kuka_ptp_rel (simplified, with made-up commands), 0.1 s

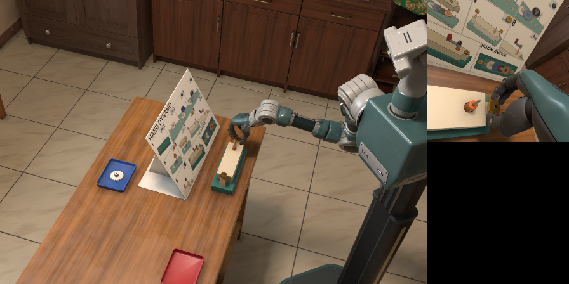R joints -26 13 43 118 6 -72 36, 259 -511 89, 2 0 -100, 43 -90 1, 23, tips 16 28 124, 24 66 126, 7 66 124, -10 41 57, -22 42 51. Torso joints 805. Base. Camera 969 752 1481, -31 -64 -70, -92 38 6

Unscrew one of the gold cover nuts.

PTP_REL {A1 3.30, A2 0.14, A3 -1.87, A4 -1.41, A5 -6.15, A6 -6.46, A7 8.83}
GRIP(24.6)
SET_middle({middle_x 0.0, middle_y 0.7, middle_z 1.1})
SET_little({little_x 0.0, little_y -0.1, little_z 1.1})
